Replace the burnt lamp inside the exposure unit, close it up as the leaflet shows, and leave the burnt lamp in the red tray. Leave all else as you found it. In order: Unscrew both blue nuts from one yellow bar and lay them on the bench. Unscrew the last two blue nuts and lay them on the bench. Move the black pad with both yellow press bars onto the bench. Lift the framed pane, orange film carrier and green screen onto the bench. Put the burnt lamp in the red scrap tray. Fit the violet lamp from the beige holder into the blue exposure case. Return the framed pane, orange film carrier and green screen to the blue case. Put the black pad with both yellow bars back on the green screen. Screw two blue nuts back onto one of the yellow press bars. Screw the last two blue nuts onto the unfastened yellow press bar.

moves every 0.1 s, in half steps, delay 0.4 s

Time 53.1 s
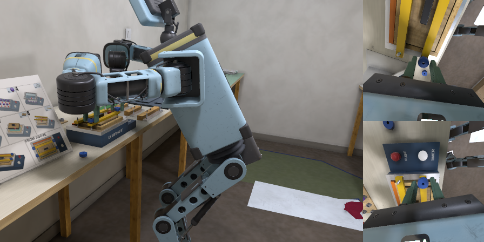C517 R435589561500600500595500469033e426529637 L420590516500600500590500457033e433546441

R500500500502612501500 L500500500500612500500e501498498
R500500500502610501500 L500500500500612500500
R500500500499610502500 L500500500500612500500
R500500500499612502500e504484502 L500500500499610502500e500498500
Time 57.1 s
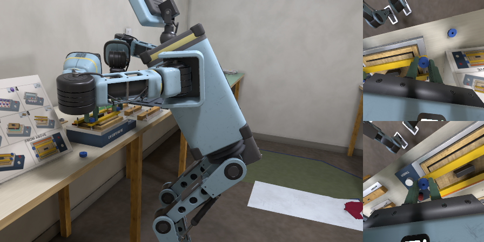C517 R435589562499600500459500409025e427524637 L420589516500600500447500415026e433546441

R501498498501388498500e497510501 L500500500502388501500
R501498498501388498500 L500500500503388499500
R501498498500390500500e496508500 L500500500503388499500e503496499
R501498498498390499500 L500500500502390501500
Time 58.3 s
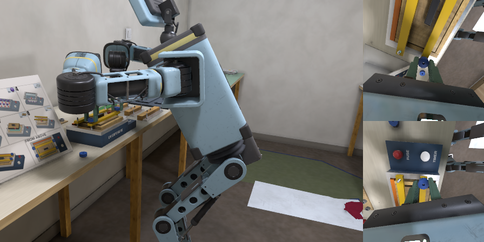C517 R435589562500600500600500496025e426531638 L420589516500600500598500483026e433545441

R501500498500548500515e501488498 L500500500500548500515
R501500498500596500508 L500500500500594500508
R500500500500610500500 L500500500500610500500e501496498
R499500502500612500500 L500500500499612502500
R499500502500612500500e503484499 L500500500499612502500
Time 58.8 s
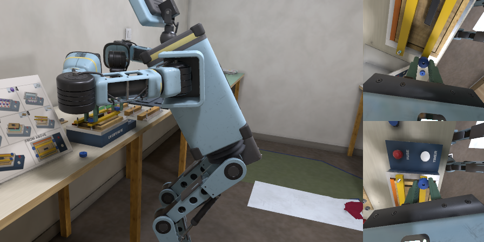C517 R435589561500600500596500471038e426530638 L420589516500600500591500459033e433545441

R500500500500612500500 L500500500500612500500
R500500500502612501500 L500500500500610500500
R500500500501610503500 L500500500500610500500e500498500
R500500500499610502500 L500500500497612501500
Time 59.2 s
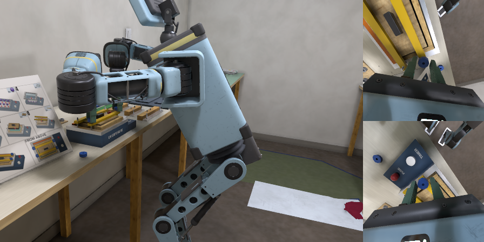C517 R435589561500600500551500414033e426527638 L420589516500600500539500408034e433545441

R500500500500612500500e503484499 L500500500499612502500
R500500500500612500500 L500500500500612500500
R500500500499612502500 L499500497500610500500
R500500500500610500500e504484497 L500502500499610502500
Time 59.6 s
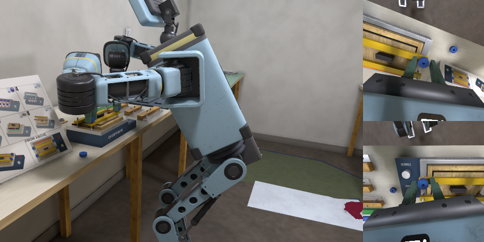C517 R435589561500600500469500405033e427525637 L420589516500600500456500410034e433545441

R500500500502610501500 L500500500499612502500
R500500500501612503500 L500500500497612501500e498496499
R500498500499612502500e505480498 L500500500500612500500
R501500503500612500500 L500500500500612500500
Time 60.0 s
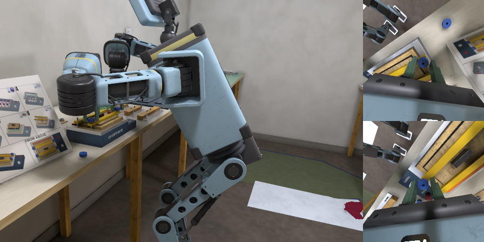C517 R435589561500600500404500471033e427521637 L420590516500600500401500484034e433546441

R499500502500612500500 L500500500499610502500
R500500500500610500500e506478497 L500500500499610502500
R500500500501610503500 L500500500500612500500
R500500500501612503500 L500500500500612500500e500496500
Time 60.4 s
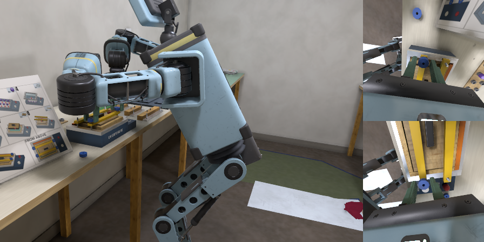C517 R435589562500600500410500544033e428517636 L420589516500600500417500556034e433546441

R500500500500612500500 L500500500499612502500
R500500500500612500500 L500498500499610502500
R500500500502612501500e509470491 L500500500500610500500
R500500500500604500487 L500500500500606500487
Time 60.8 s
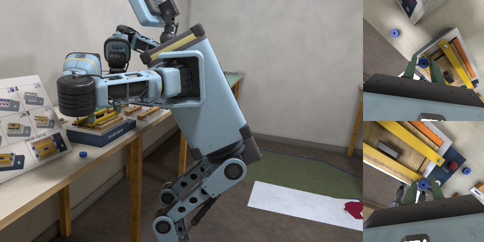C517 R435589562500600500485500599033e430512635 L420589516500600500498500600034e433546441

R500498500500534500500 L500500500500536500500
R499500502500446500500 L499500502500446500500e499494502
R500500500500400500500 L498500499500398500500
R500500500500388500500 L498500499500388500500
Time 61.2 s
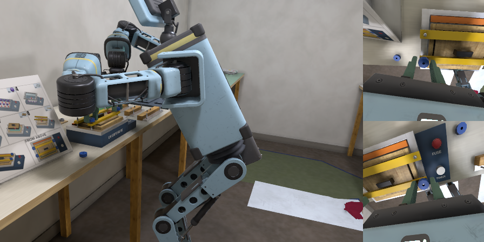C517 R435589561500600500557500582033e431507633 L420589516500600500567500574026e433547441

R500500500500388500500 L498500499500388500493
R500500500501388498500e495518506 L498500499500388500504e500494500
R500500500499388497494 L498500499500388500500
R500500500499390497500 L498500499500388500500
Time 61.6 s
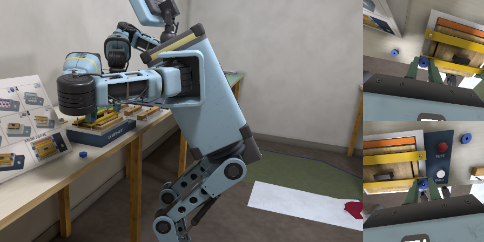C517 R435589562500600500497500600025e430512635 L420589516500600500511500599025e433546441

R500500500501390498500e495516504 L498500499500388500500
R500500500499388497500 L498500499500388500500
R500500500499388497500 L500500500502388501500e502494496
R500500500501388498500 L500500500502388501500
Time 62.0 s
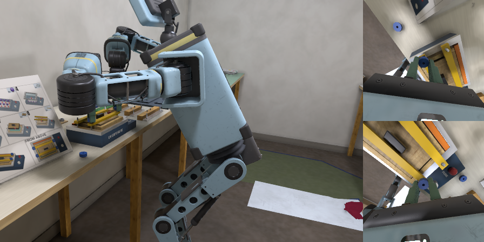C517 R435589562500600500423500564024e428516636 L420589516500600500433500574025e433546441

R500500500501388498500e496514503 L500500500503388499504
R500500500499388497500 L500500500503388499500
R500500500499390497500 L500500500500388500500
R500500500501390498500e497514501 L500500500500388500500e499496502
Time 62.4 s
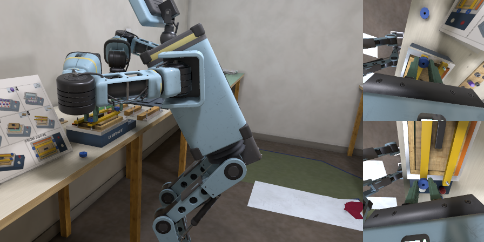C517 R435589562499600500401499483024e428520637 L420589516500600500400500497025e433545441

R500500500501388498500 L500500500501388498500
R500500500501388498500 L498500499501390498500
R500500500501388498500e496512498 L498500499500390500500
R500500500501388498500 L498500499502388501500
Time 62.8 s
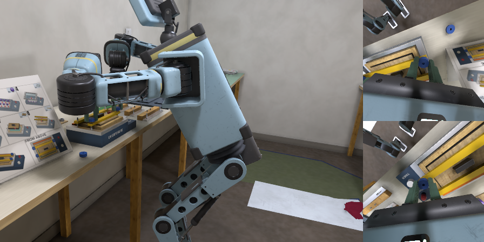C517 R435589562499600500447499415024e427524637 L420589516500600500437500422024e433545441

R500500500501388498500 L498500499502388501500e501496498
R500500500503388499500e497510496 L498500499503388499500
R500500500503390499500 L498500499503388499500
R500500500503390499500e498506495 L498500499502388501500
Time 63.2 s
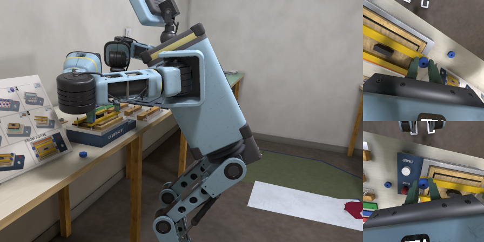C517 R435589562499600499530499405024e427527638 L420589516500600500517500401024e433545441

R500500500501388498500 L498500499500388500500
R500500500501418498500 L498500499500418500500
R500500500503464499500 L498500499502464501500
hold
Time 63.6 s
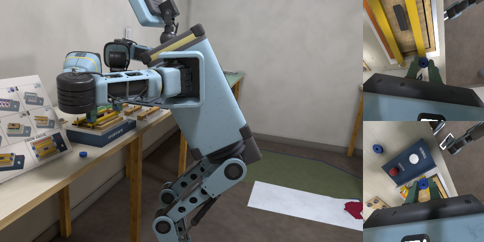C517 R435589562500600499595500470024e426529638 L420589516500600500590500457024e433545441

hold
R500500500500548500515 L498500499500548500515e501494498
R500500500500594500509 L498500499500596500509
R500500500502610501500e501486498 L498500499499610502500
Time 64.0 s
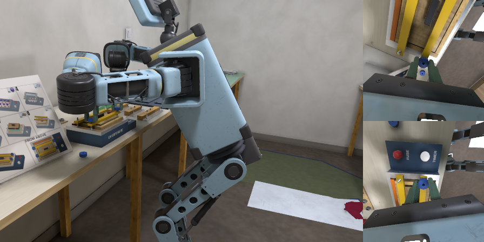C517 R435589562500600500600500496024e426531638 L420589516500600500599500483024e433545441

R500500500502610501500 L501500498499612502500
R500500500500612500500e501484498 L502500501500614500500
R500500500500616500500 L500500500500614500500e501498498
R500500500500614500500 L500500500500614500500
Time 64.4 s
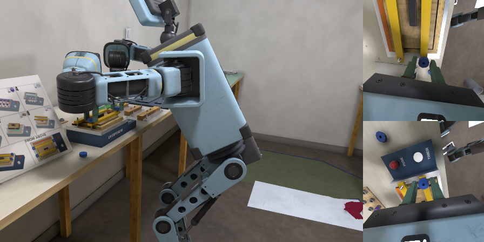C517 R435589562500600500582500443033e426529638 L420589516500600500574500433033e433545441

R500500500499612502500 L500500500500612500500
R500500500501612503500e503484499 L500500500500612500500e501498498
R500500500500610500500 L500500500499612502500
R500500500500610500500 L500500500499610502500
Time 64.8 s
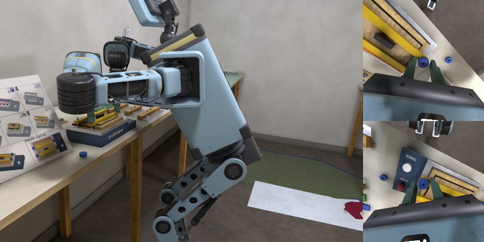C517 R435589562500600500509500400033e427526638 L420589516500600500496500400033e433545441

R500500500500612500500e504482497 L500500500500610500500
R500500500500612500500 L500500500498610499500
R500500500501610503500 L500500500499610502500e499498502
R500500500501610503500 L500500500499612502500
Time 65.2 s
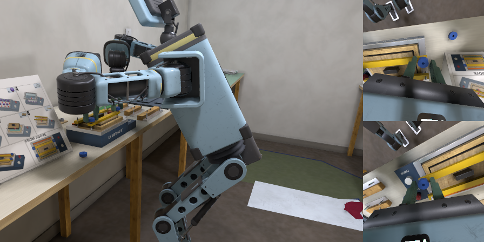C517 R435589562500600500431500427033e427523637 L420589516500600500422500437033e433545441

R500500500500614500500e504480500 L500500500499614502500
R500500500500616500500 L500500500500616500500
R500500500499614502500 L500500500500614500500
R500500500501610503500 L500502500499610502500e499498502
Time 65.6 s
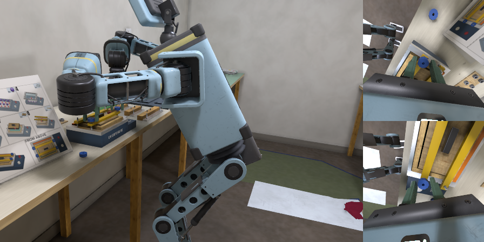C517 R435589562500600500400500504033e428519637 L420589516500600500401500517033e433546441

R499500502502610501500e506476497 L499500502499610502500
R500500500500612500500 L500498500500612500500
R500498500499612502500 L500500500500612500500
R500500500500610500500e508474493 L500502500499610502500
